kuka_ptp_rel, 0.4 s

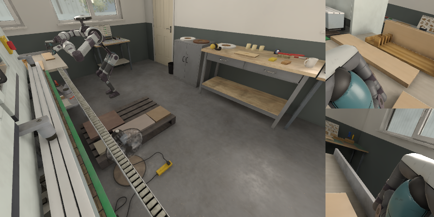R joints 103 80 -77 130 18 -77 100, 717 -431 969, 50 -10 -86, 69 -55 47, 0, tips 29 54 100, 26 59 153, 9 54 93. L joints 96 39 -71 135 14 -109 137, 688 60 972, 61 -37 -70, -60 -80 -10, 0, tips 30 -55 100, 26 -60 153, 9 -55 93. Torso joints 353. Base. Camera 736 2661 1518, -49 -62 -61, -78 63 -2

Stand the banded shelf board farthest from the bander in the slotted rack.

R: PTP_REL {A1 -3.30, A2 -1.15, A3 -2.41, A4 -1.28, A5 -5.13, A6 1.23, A7 3.79}
L: PTP_REL {A1 -2.19, A2 0.44, A3 -3.03, A4 -2.03, A5 -3.52, A6 3.66, A7 1.31}
